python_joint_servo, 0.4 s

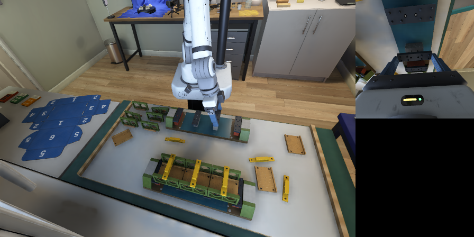R joints -13 12 134 30 32 85, 417 140 93, 3 28 -96, -99 12 0, 89. Torso joints 378. Camera 926 112 599, -67 -19 -72, -18 98 -10
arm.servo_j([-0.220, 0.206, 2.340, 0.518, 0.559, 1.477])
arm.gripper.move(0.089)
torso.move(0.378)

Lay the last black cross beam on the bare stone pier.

arm.servo_j([-0.220, 0.231, 2.348, 0.547, 0.530, 1.443])
arm.gripper.move(0.081)
